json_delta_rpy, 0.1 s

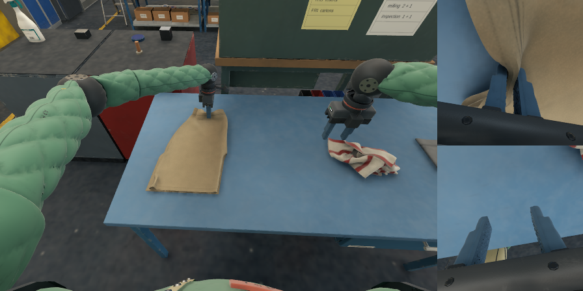R 586 -379 1032, -1 0 -100, -4 -100 0, 50. L 912 46 829, -17 1 -99, -98 4 17, 10. Base. Head 0 50. Camera 143 -5 1521, 64 0 -77, 0 -100 0

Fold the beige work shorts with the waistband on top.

{"right": {"position": {"x": -0.4, "y": 0.3, "z": 0.4}}, "left": {"position": {"x": -6.3, "y": -0.1, "z": 10.2}, "rotation": {"roll": -0.3, "pitch": -1.0, "yaw": -0.1}, "grip": 0.00}}
